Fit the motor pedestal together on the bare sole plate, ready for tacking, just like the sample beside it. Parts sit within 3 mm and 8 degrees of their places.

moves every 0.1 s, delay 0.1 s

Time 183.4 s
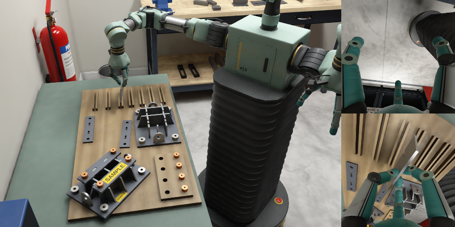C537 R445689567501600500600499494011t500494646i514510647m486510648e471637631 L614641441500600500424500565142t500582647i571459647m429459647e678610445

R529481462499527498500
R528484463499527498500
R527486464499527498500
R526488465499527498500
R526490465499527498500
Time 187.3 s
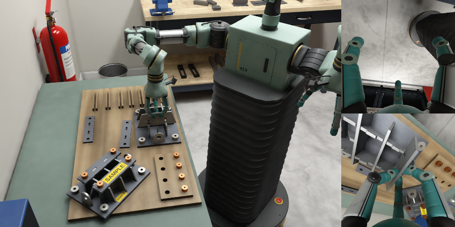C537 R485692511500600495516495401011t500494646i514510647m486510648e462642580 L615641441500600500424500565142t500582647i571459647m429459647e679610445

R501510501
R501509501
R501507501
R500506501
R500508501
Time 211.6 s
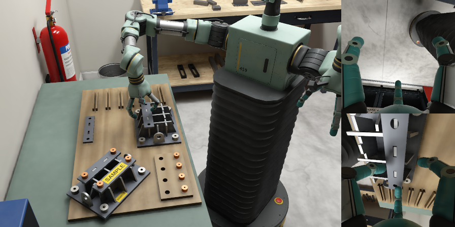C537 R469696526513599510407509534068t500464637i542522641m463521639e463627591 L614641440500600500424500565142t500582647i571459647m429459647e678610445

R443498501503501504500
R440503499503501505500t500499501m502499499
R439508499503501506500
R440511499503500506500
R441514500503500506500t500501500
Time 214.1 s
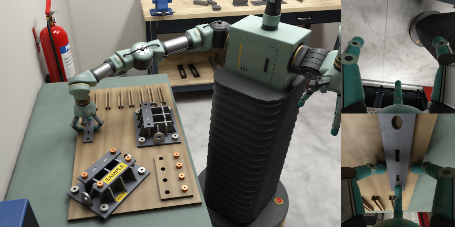C537 R410719525497598519408490537056t500465636i531519637m468519637e470650553 L615641441500600500424500565142t500582647i571459647m429459647e679610445

Rt500498502i500499501
Ri500498501
Ri501498501
Rt500501500i496496496m504497495
Rt500512497i490493496m511493495
Ri490494497
Rt500508498i501501500m509495499
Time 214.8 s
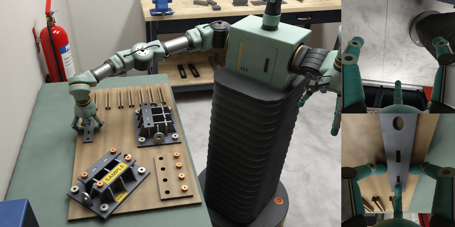C537 R411720525497598519407491537047t500468634i527516634m473516634e470650552 L615641440500600500424500565142t500582647i571459647m429459647e678610445

Rt500493502
Ri503500500m504498500
R501502504500500500500t500498500i499498499m502499499
Rt500506498i491494496m509496495
Rt500512495i484490491m515493489
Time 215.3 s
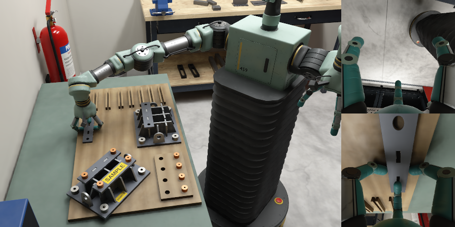C537 R410720525497598519407490537040t500469634i527516633m481509632e470650553 L615641441500600500424500565142t500582647i571459647m429459647e679610445

Rt500512495i483490490m515492489
R502500503t500513494i481487488m511494493
R502496503t500515493i483484488m507496499
R502492503t500516493i486482489
R502487503t500516492
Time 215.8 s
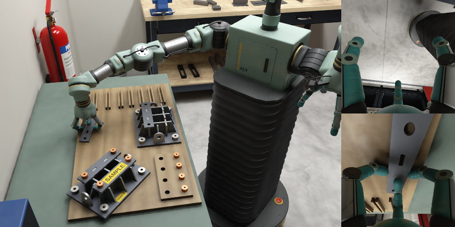C537 R410720525497598519407491536022t500471633i519519632m499501622e470649554 L615641440500600500424500565142t500582647i571459647m429459647e679610445

R502482502i489480489
R504473502
R508467502
R516464502500499500500t500516490i489479488
R525467502
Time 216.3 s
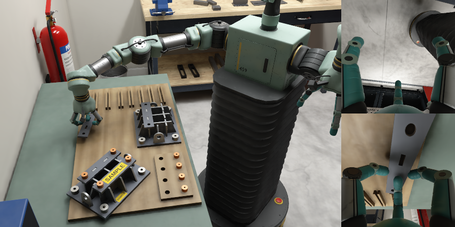C537 R411711525497598519407490536021t500472634i519520633m500500623e467639561 L614641441500600500424500565142t500582647i571459647m429459647e679610446

R533471503
R543473503499498499500i490478488
R552475503499497499500
R559477503500497499500
R562480503500497499500
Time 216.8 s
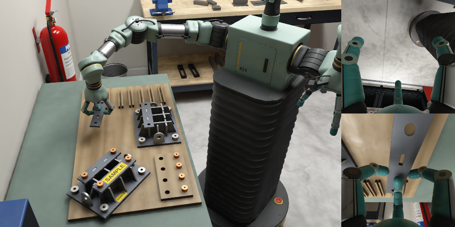C537 R429699526496598519406490533022t500472634i520519633m500500623e464626579 L614641441500600500424500565142t500582647i571459647m429459647e679610446

R563484502500497498500i490477487
R563487502500497498500
R563489502500497498500
R564491503500496498500
R565493503500496498500t500516490i490477487
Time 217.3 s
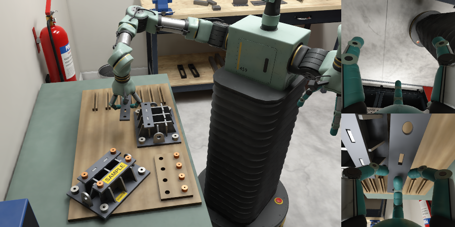C537 R458693527497598519405491528022t500471634i521518633m500500623e464621586 L614641441500600500424500565142t500582647i571459647m429459647e679610445

R564497503500497498500
R562501502500497498500
R558506502
R545512502500498499500
R529514502
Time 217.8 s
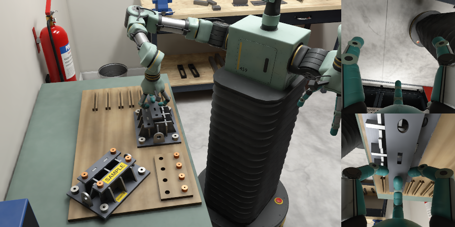C537 R483694528497598519403493524023t500471634i523517634m500500623e464622583 L615641441500600500424500565142t500582647i571459647m429459647e679610445

R514510501
hold
hold
R501498502
hold
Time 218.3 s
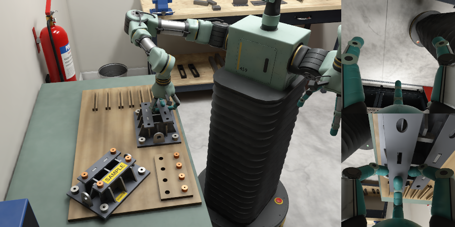C537 R491698529497598519403493523023t500471634i524517634m500500623e464625580 L614641441500600500424500565142t500582647i571459647m429459647e679610445

hold
R501501501501503500500
R501503502501506501500
R501504503502506501500
R501502503501505501500
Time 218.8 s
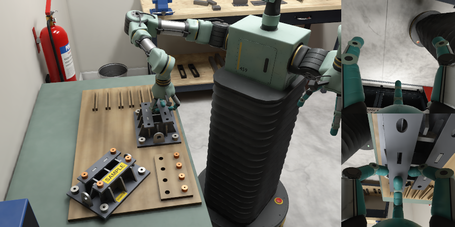C537 R491699529498598520404492527023t500471634i524517634m500500623e464626579 L615641441500600500424500565142t500582647i571459647m429459647e679610445

hold
hold
R500498501
hold
hold
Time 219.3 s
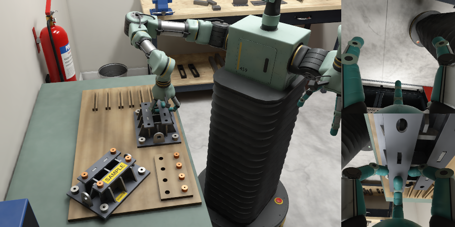C537 R491700529498598521405491530023t500471634i524517634m500500623e464626579 L615641441500600500424500565142t500582647i571459647m429459647e679610445

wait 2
R501498501500500498500
R501498501500500497500
R501501501500500497500
R500503500
R500505501
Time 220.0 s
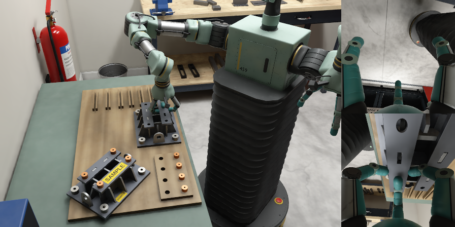C537 R492701529501598521405494530023t500471634i524517634m500500623e463627580 L615641441500600500424500565142t500582647i571459647m429459647e679610445

R500505501
hold
R501500501
hold
hold
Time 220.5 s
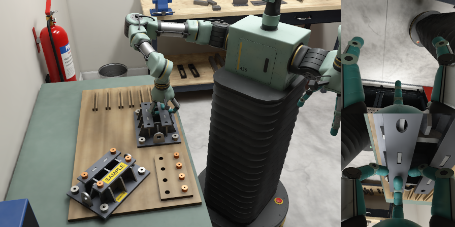C537 R491702529501598521405494530023t500471634i524517633m500500623e463628579 L615641441500600500424500565142t500582647i571459647m429459647e679610445

R501501501t500508495i492489494
Rt500499500i499500500
Rt500498502i501501500m499501500
R500500501t500498504i503501500m497502500
Rt500496506i504502501m496502501
Rt500491509i508503505m488507504
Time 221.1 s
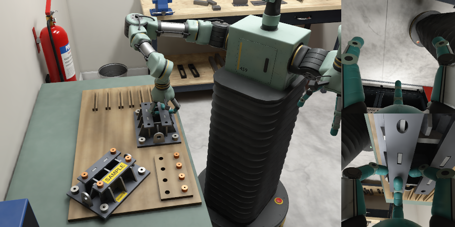C537 R492702529501598521405494530026t500470636i525519633m498501623e463628579 L615641441500600500424500565142t500582647i571459647m429459647e678610445

Rt500487509i508501506m479512507
Rt500486507i507500505m477513511
Rt500486504i507499503m482510509
Rt500488502i506500503m489506506
Rt500487502
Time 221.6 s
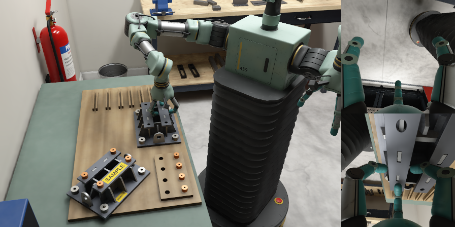C537 R491701529501598520405495530056t500459642i530518637m472516635e463628580 L615641441500600500424500565142t500582647i571459647m429459647e678610445

Rt500500499i507500503
R501499503t500505498
R501490503t500507495m499501500
R503483496t500506494i507500503
R505478484499500500500t500504496i501500500
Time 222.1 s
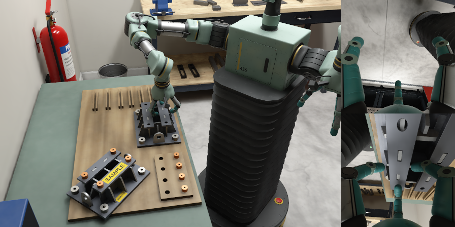C537 R491700529501598521405494530058t500463639i535518639m470517636e464627580 L615641441500600500424500565142t500582647i571459647m429459647e678610445

R509481468497501500500i496500497
R513488454495501500500i495500497
R515497444493502500500i496500498
R516504440492502500500
R515510440492502501500
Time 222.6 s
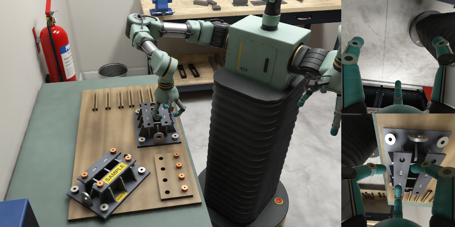C537 R496695510501599515405496532055t500465636i531518637m470518636e467624567 L615641441500600500424500565142t500582647i571459647m429459647e679610445

R515514441492502501500
R515519443492502501500
R514523445492502501500
R512527454493501501500
R508529468495501500500
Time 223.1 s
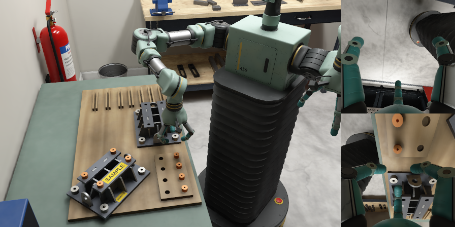C537 R504704480500600503407499536054t500465636i531518637m470518636e476633543 L615641440500600500424500565142t500582647i571459647m429459647e679610445

R505523482
R502513494
hold
hold
hold
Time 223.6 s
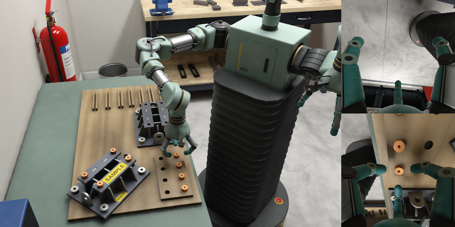C537 R505711475500600500407500536054t500465636i531518637m470518636e478638539 L615641441500600500424500565142t500582647i571459647m429459647e679610445

R500499501
R499503501t500504497i495497496m505497497
R499509501
R498514502
R499514502i497498499m503498499
R499510502t500501500i495497500m505497500
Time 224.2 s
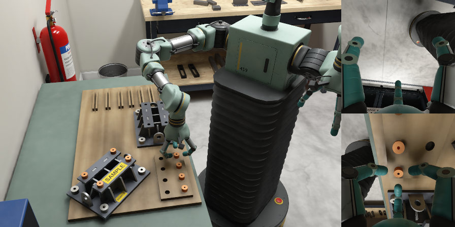C537 R505715475500600500407500536045t500469633i526515633m474515633e478641539 L615641440500600500424500565142t500582647i571459647m429459647e679610445

R500506501t500502500m505497500
R500503501t500503500i496497500m505497500
Rt500503500i495497500m505497500
Rt500506500i495497500m505497500
Ri495498500m505497500
